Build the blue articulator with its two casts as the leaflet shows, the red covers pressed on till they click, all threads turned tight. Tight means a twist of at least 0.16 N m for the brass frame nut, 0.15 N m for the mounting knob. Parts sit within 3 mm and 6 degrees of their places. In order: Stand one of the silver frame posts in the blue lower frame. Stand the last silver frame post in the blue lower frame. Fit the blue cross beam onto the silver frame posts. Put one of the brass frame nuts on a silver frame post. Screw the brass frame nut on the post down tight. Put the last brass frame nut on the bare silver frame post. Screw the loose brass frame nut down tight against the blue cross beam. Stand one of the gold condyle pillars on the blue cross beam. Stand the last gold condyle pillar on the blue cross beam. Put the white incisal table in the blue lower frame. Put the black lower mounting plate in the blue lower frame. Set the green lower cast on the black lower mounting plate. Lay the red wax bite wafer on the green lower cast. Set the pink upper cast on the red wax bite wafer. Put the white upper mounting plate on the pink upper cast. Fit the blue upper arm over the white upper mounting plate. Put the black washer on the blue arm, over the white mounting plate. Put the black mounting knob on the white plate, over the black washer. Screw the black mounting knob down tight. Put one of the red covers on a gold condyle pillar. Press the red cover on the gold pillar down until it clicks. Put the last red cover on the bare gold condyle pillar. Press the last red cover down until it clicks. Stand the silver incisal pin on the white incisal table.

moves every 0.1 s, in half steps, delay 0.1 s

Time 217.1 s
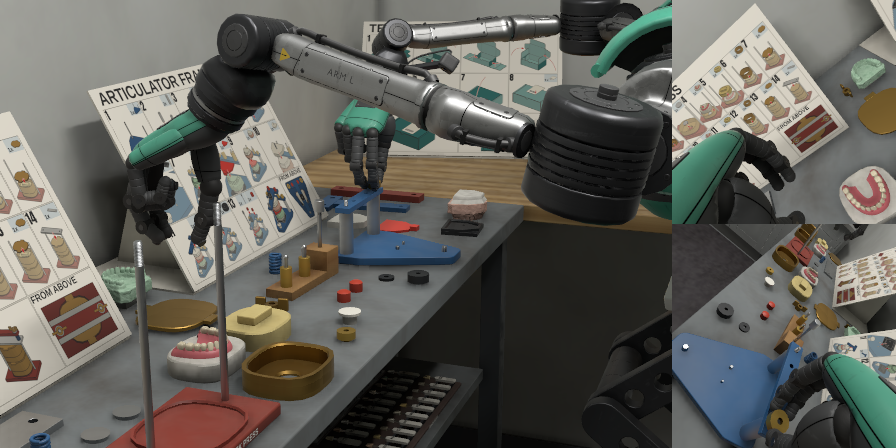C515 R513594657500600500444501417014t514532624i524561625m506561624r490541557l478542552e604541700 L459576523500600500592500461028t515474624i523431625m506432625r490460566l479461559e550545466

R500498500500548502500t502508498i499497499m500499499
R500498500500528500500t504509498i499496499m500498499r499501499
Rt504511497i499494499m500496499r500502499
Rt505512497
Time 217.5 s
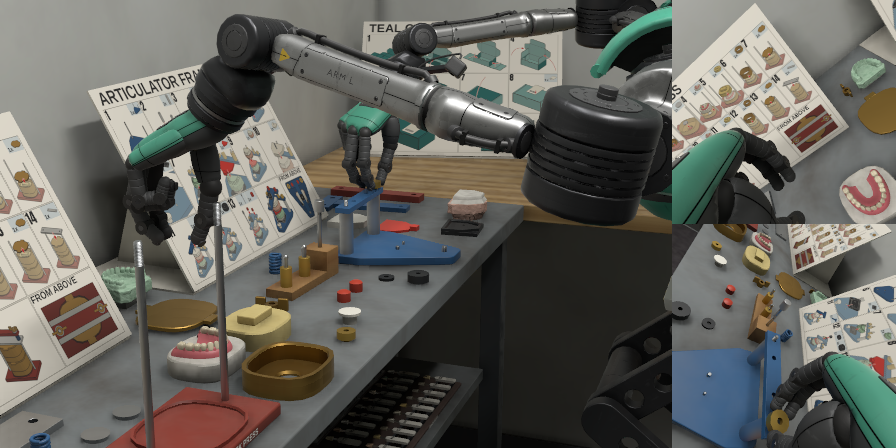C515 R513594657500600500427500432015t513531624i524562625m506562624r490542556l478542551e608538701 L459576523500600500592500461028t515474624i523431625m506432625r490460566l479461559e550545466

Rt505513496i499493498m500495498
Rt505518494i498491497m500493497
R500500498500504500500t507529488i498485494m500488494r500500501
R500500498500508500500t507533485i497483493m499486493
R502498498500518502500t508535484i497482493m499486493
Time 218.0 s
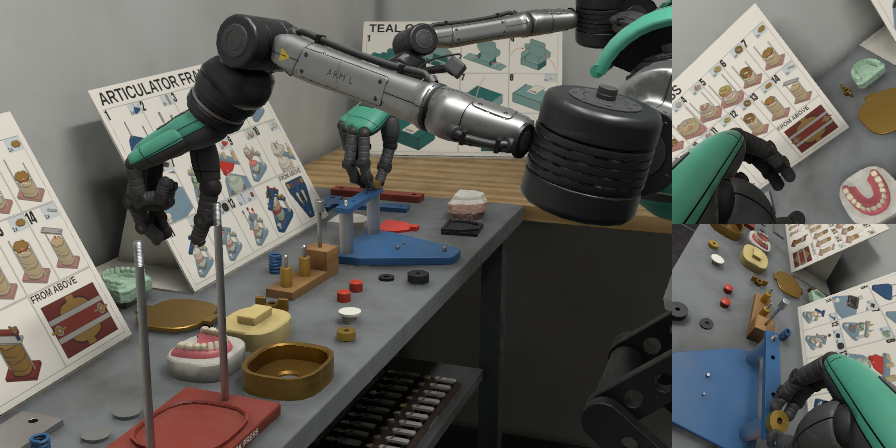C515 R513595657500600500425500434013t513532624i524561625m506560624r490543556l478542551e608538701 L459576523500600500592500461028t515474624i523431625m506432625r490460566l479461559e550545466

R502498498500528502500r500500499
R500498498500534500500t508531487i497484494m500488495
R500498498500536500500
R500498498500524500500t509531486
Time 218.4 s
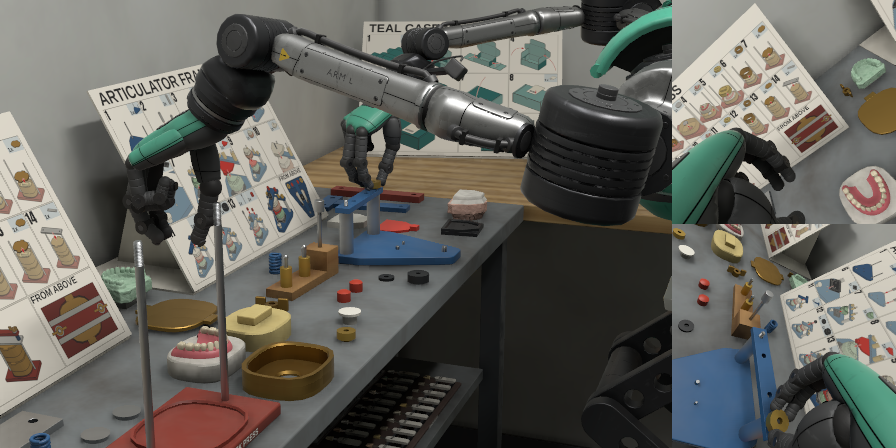C515 R514594657500600500412500452013t513533624i523561625m506560624r490543556l478542551e611537702 L459576523500600500592500461028t515474624i523431625m506432625r490460566l479461559e550545466

Rt509530487i498484494
Rt509528488i499485494m500488494
hold
R500498498500504500500t509527489i498486495m499490495
R500500496500522500500t508526489e500484498
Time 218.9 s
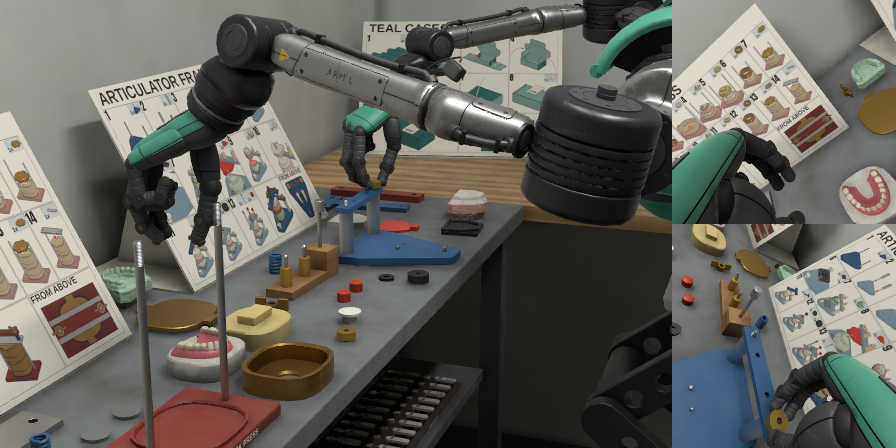C515 R513594657500600500410500456013t514532624i525561625m507560624r490543556l478542551e611536702 L459576523500600500592500461028t515474624i523431625m506432625r490460566l479461559e550545466

R500500496502540500500t508526490
R500498496502550500500
R500498498500552502500t509526490
R500500498500552502500
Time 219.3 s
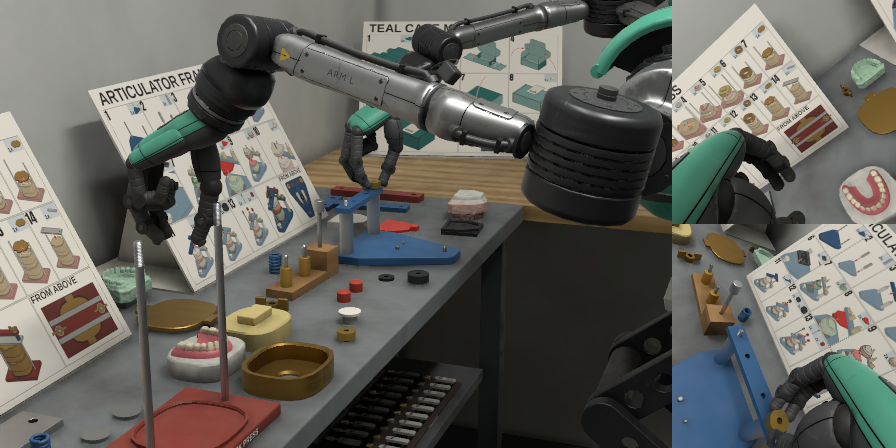C515 R514595657500600500402500482013t513532624i524561625m505560624r490543556l478542551e611533701 L459576523500600500592500461028t515474624i523431625m506432625r490460566l479461559e550545466

R500498498500550500500
R498498498500532500500
hold
hold
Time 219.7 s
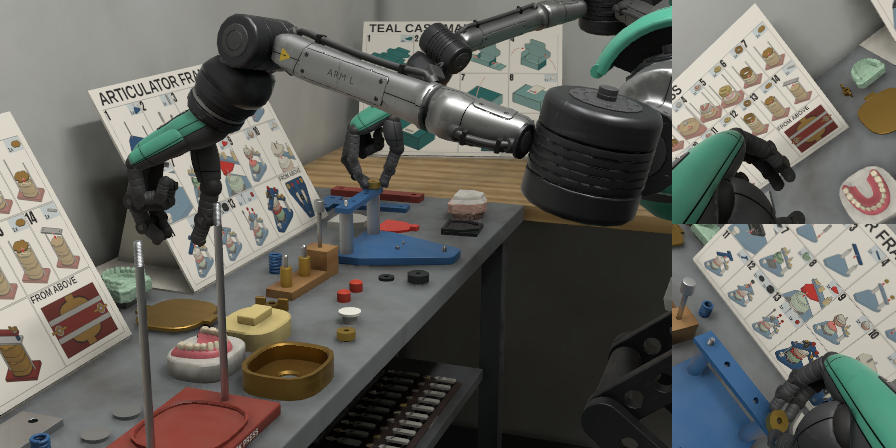C515 R514595657500600500400500509013t513532624i524560625m505560624r490543556l478542551e609532701 L459576523500600500592500461028t515474624i523431625m506432625r490460566l479461559e550545466

hold
R500498498500516500500t511526490
R500498498500530500500
R498498498502524500500
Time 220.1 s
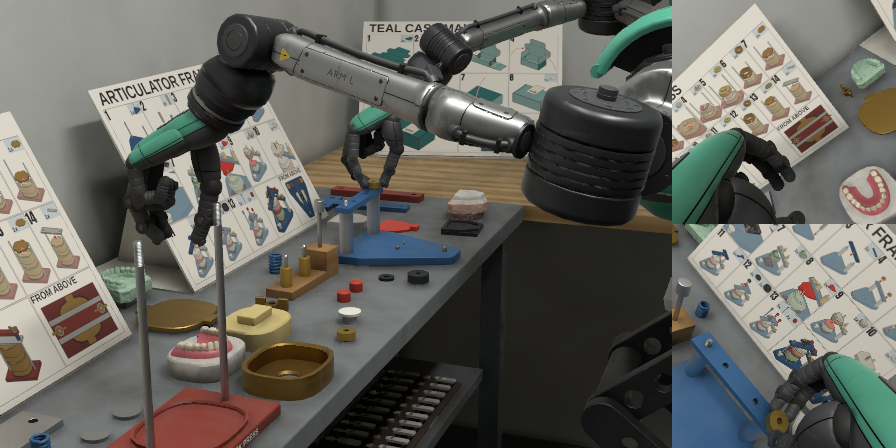C515 R514595657500600500401500516013t513532624i524560625m505560624r490543556l478542551e608532700 L459576523500600500592500461028t515474624i523431625m506432625r490460566l479461559e550545466

hold
Rt513526490
hold
R500500498500496500500t510520493i498490496m500492497 L502502500t500504500i500497500m500496500
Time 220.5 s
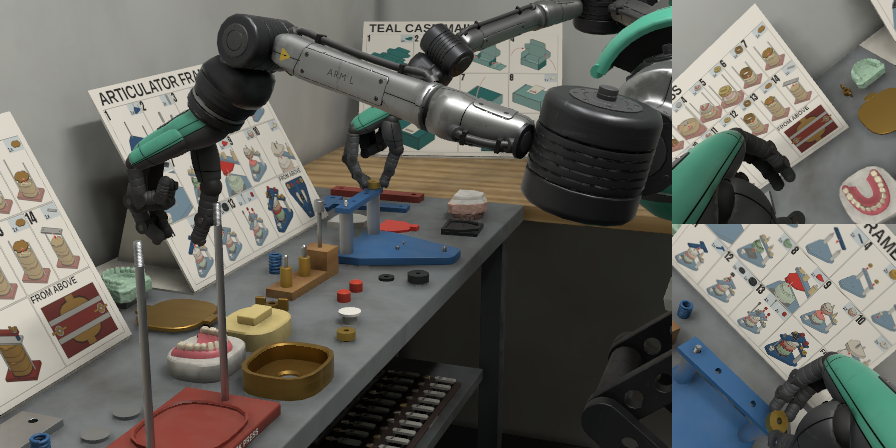C515 R514595657500600500403500523013t513532624i524560625m505560624r490543556l478542551e607532700 L459576523500600500592500461028t515474624i523431625m506432625r490460566l479461559e550545466

R500500498500464498500t503507498i499497499m500497499e518498505 L515510509500506500500t500509500i500491500m500491500
R500500498500436498500t500499500i500501500m500501500 L530520523500512500500t500514500i500487500m500487500
R500500498500448500500t500499500i500501500m500501500 L547530536500518500500
R500500498t499498500i500501500m500503500 L560538547500522500500m500494500
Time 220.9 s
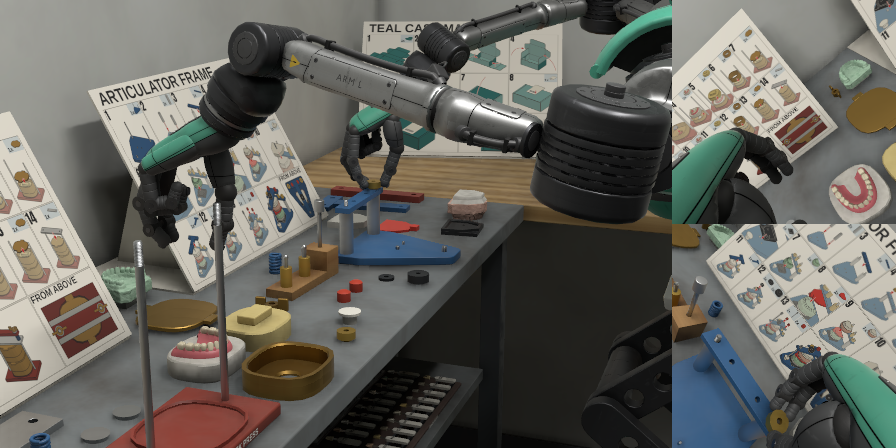C515 R514595657500600500400500492016t513530624i524562625m505561624r490543556l478542551e610533701 L465579527500600500589500455052t515486624i523420625m506420625r490460566l479461559e553544464

Rt499498500i500502500m500503500 L568542550500524500500
R500496502t500494500i500505500m500506500r500499501l500499501 L570544552500526500500
R503484508500502500500t501493500i500506500m501507501r500499502l500500503 L570544554500526498500
R510470521500504500500t502495500i500505500m501505501r500498506l500499504 L570544554500526498500
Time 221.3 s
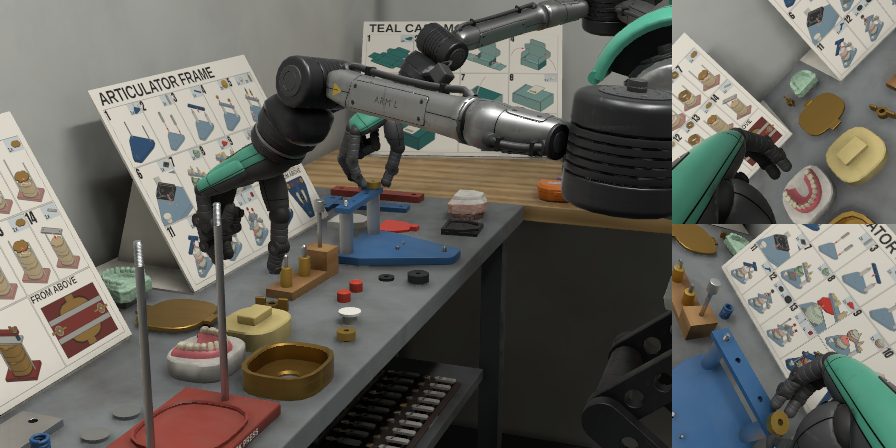C515 R513594657500600500400500491024t512526624i524565625m505566624r490543556l478541551e610533701 L477587536499600500581500441056t515489624i523418625m506418625r490460566l479461559e556543462

R522468548500510500500t502499500r500499504l501498506 L570544554500526500500
R536474575500516500500r500499507 L570544552500526500500
R542476592500520500500r500499505l500500502 L570542552500526498500
R542476594500520500500r500499503l500500502e570512506 L566540552500524498500
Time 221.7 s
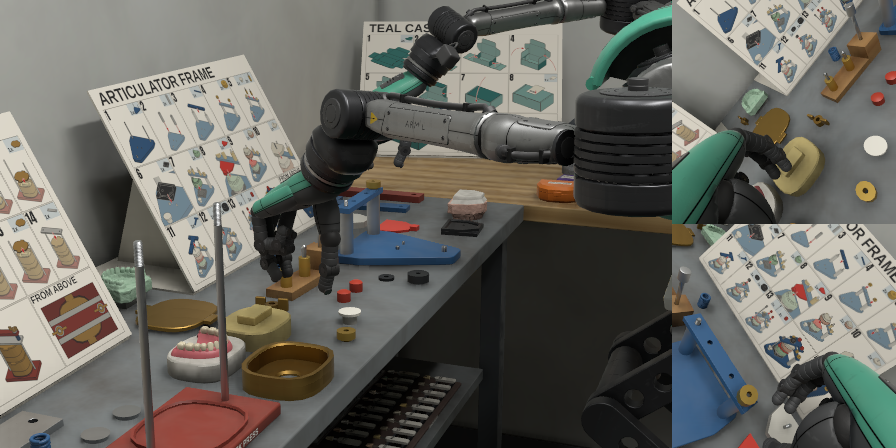C515 R520588671500600500400500501030t515524624i524569625m506570625r490540564l478539558e623534704 L493598549500600499567500426056t515489624i523418625m506418625r490460566l479461559e558543462

R542478594500520500500r500500502e564512503 L557536543502520500500
R542478592500520498500 L541528532502514500500
R542480592500520498500 L523516516500508500500
R542478594500520500500 L507504507
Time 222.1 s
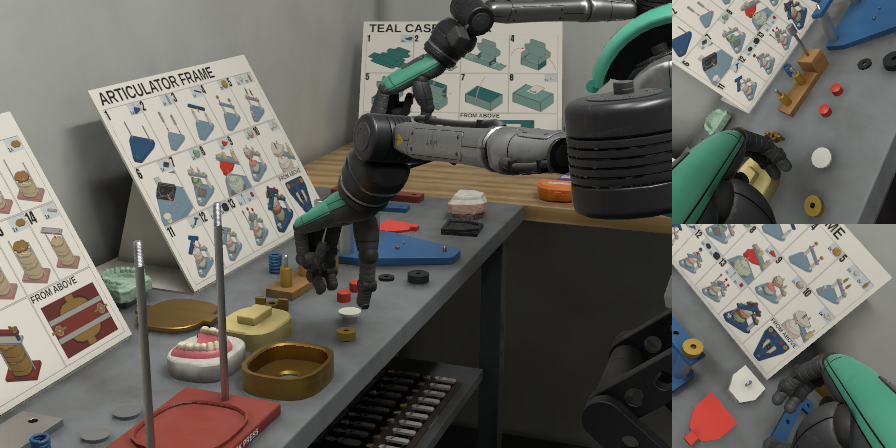C515 R528583690500600500401500515030t515524624i524569625m506570625r490540566l478539559e635538704 L502604556499600500558500419056t515489624i523418625m506418625r490460566l479461559e556544462

R542478594500520500500
R542478594500522498500
R542478592502520498500
R541478588502520500500
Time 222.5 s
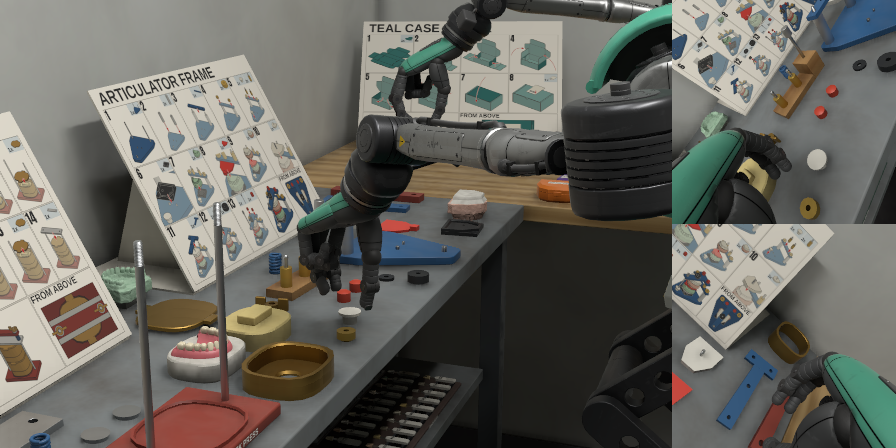C515 R537579710500600500404500530030t515524624i524569625m506570625r490540566l478539559e644541703 L502604556499600500558500419056t515489624i523418625m506418625r490460566l479461559e556544462

R536482575500516500500
R527486556500512500500
R513492531
hold
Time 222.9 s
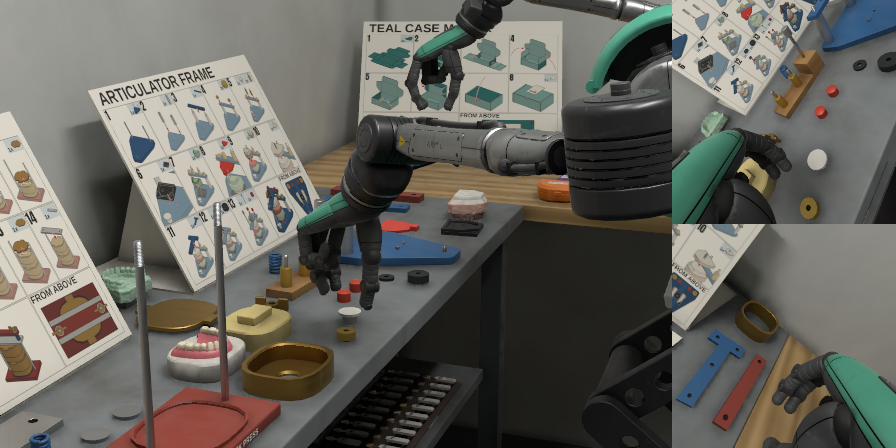C515 R542576722500600500407500538030t515524624i524569625m506570625r490540566l478539559e648542702 L502604556500600500558500419056t515489624i523418625m506418625r490460566l479461559e556544462

hold
hold
hold
hold
R502500500500502500500 L498518498500500498500t500493500i500506500m500506500
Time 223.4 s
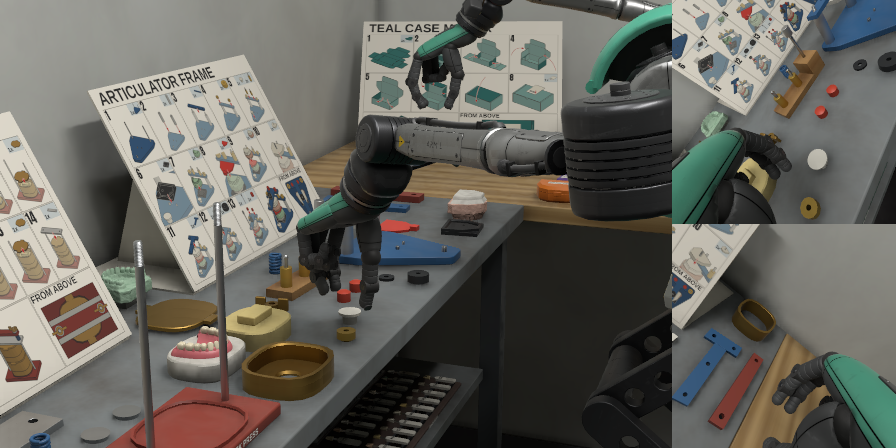C515 R542576722500600500407500538030t515524624i524569625m506570625r490540566l478539559e647542702 L502604556500600500558500419056t515489624i523418625m506418625r490460566l479461559e556544462

L496538498t500488500i500511500m500511500
L498548498t500487500i500512500m500512500
L500542500t500489500i500512500m500512500
R500498500 L500532500t500491500i500511500m500512500
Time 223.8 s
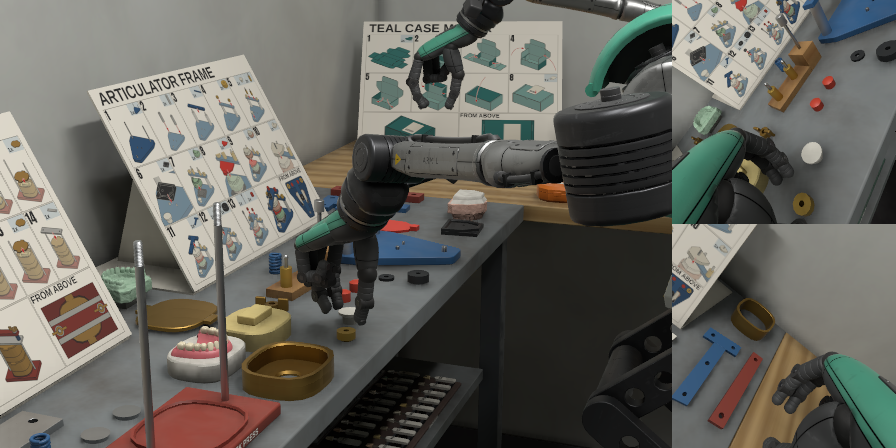C515 R542576722500600500408500539030t515524624i524569625m506570625r490540566l478539559e648542702 L502611556501600500558499419033t515477624i523429625m506429625r490460566l479461559e555546463

L500520500t500491500i500505500m500505500
L500512498t500497500i500505500m500505500
hold
Lt500496498i500503499m500504498
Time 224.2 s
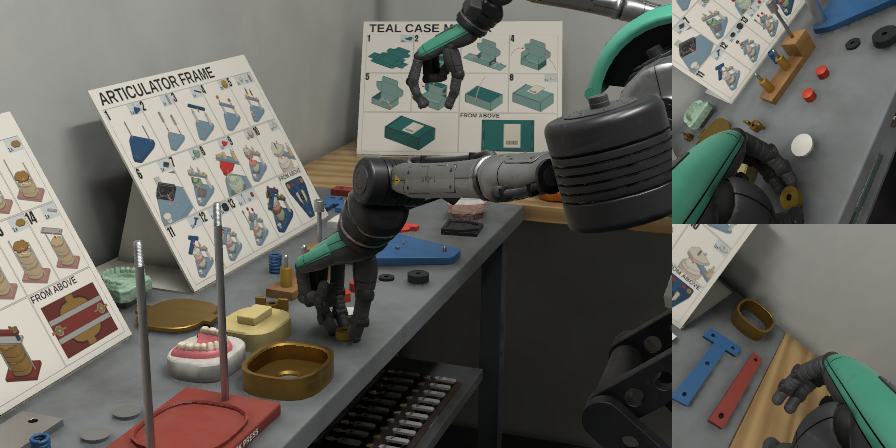C515 R542576722500600500408500539030t515524624i524569625m506570625r490540566l478539559e648542702 L502615556501600500558500419018t515470624i524437626m506437626r490460566l479461559e554546463

Lt501489496i499505498m500505497r500500497l500500498
Lt502483495i499507498m500507497l501500497
Li499507498r500500497
Lt500491498i499505499m500504499r500500497l501499497
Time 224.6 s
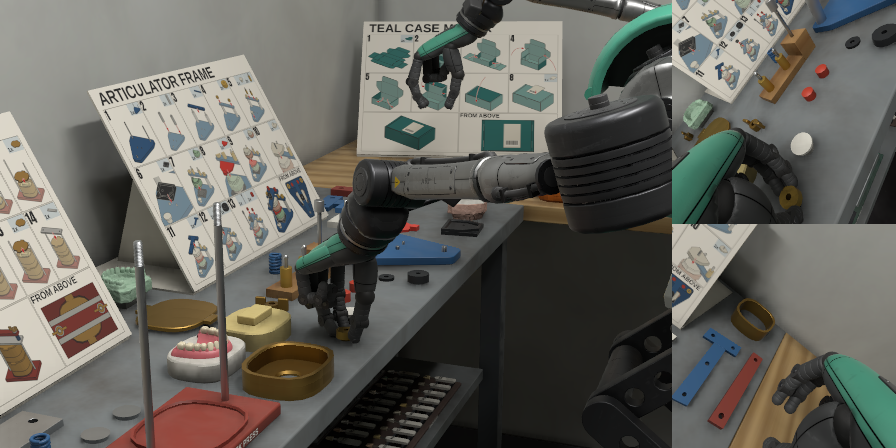C515 R542576722500600500408500539030t515524624i524569625m506570625r490540566l478539559e648542702 L502615556500600500558500419015t516468623i524438625m507439625r490460563l479461557e554546463

Li499506498r500500497
Lr500500497l500500498
Lr500500497l500500498
hold
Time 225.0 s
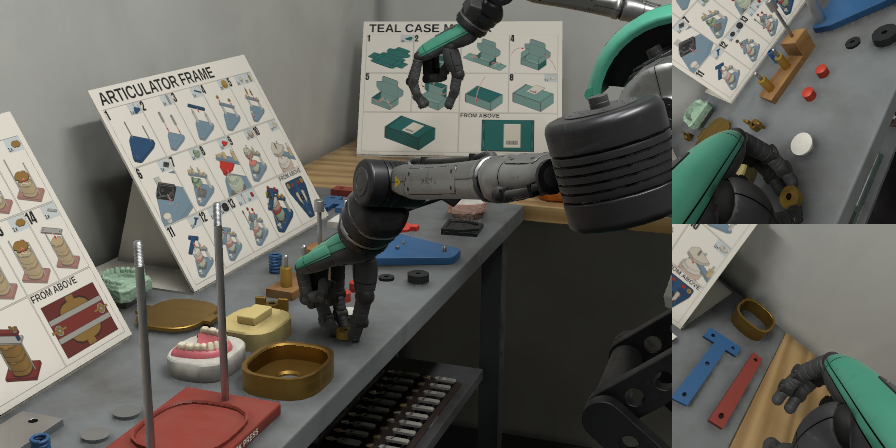C515 R542576722500600500408500539030t515524624i524569625m506570625r490540566l478539559e648542702 L502615556500600500558500419016t515469624i524438625m507439625r490460561l479461555e554546463

Lr500499497l500499498
hold
L500498500
L500494500t501491497r499499499l500499499
L502486500
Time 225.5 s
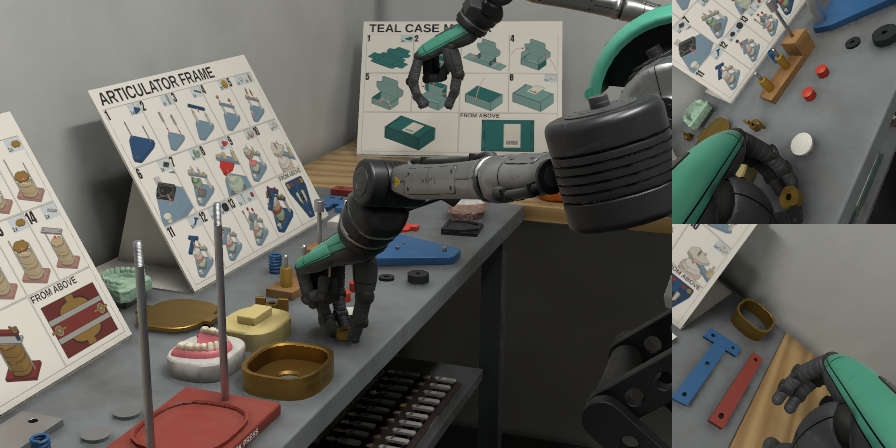C515 R542576722500600500408500539030t515524624i524569625m506570625r490540566l478539559e648542702 L502615556500600500558500419016t515469624i524438625m507439625r490459557l479460552e554546463

L502476500
L500462502r500499499l500499499
L499448506
L502438524500496500500
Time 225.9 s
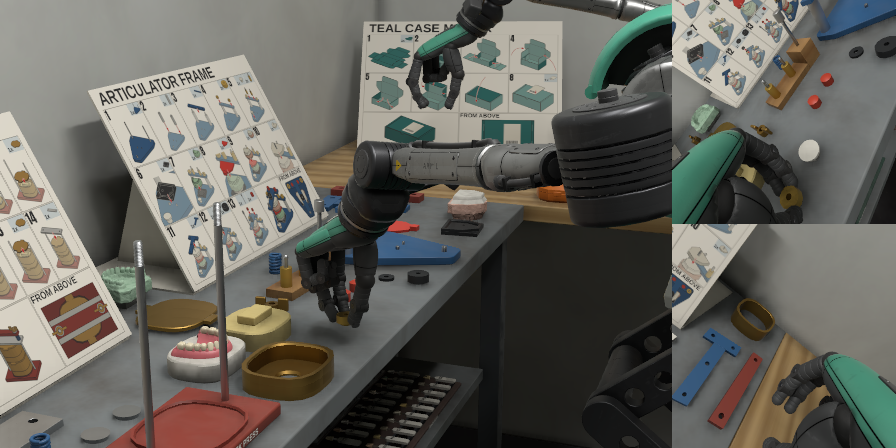C515 R542576722500600500408500539030t515524624i524569625m506570625r490540566l478539559e648542702 L502607556500600500558500419016t515469623i524438625m507439625r490458556l478458551e555545463

L502434546500490500500
L502446574500484500500
L502462593500480500500t502490497m499505498r500499500
L503470603500478500500e407540578
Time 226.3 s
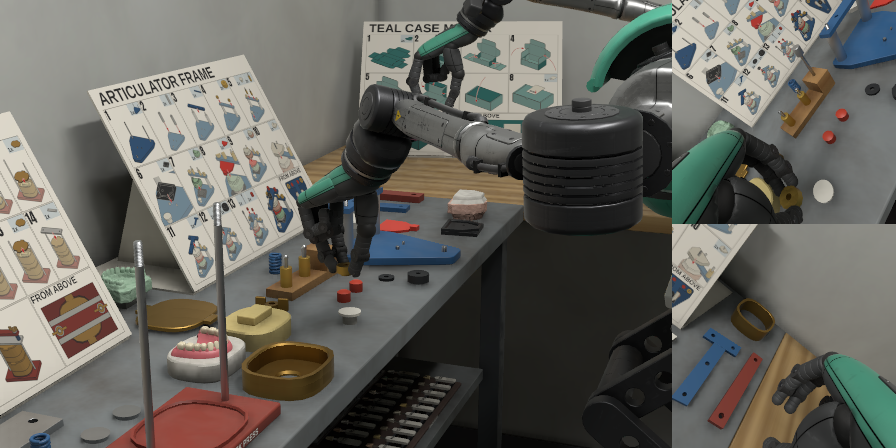C515 R542576722500600500408500539030t515524624i524569625m506570625r490540566l478539559e648542702 L502597570500600500566500425015t515469623i524438625m507439625r490457556l478458551e544550470

L501470604500478500500t502488497i499507498e408532593
L503470605500478500500t501490497i499506498
L505472603500478500500t501488497i499507498
L503472603502478502500t501490497i499506498
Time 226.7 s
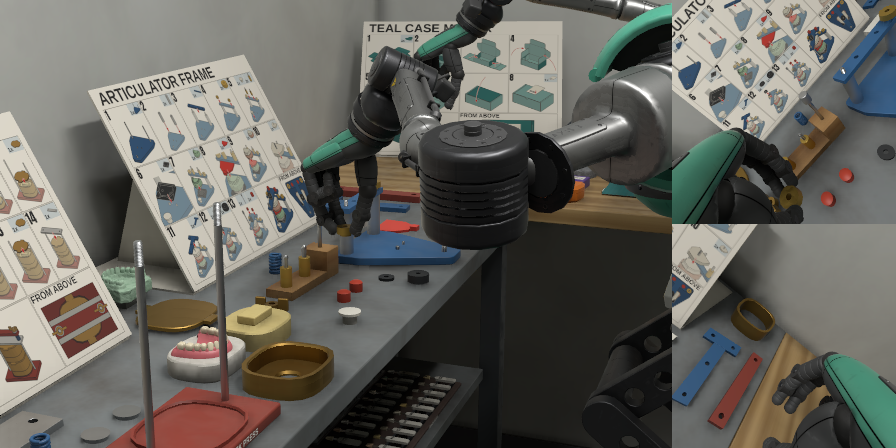C515 R542576722500600500408500539030t515524624i524569625m506570625r490540566l478539559e648542702 L502591591501600500577499436015t516469623i524438625m506439625r490457556l478458551e526556491

L503472605502478502500t501491498m500504499
L503472605500478502500t501489497i499507498m500504498
L505476603500480500500t501488497m500505498e470488624
L506490601500480500500t501486495i499508497m500506497e482488619
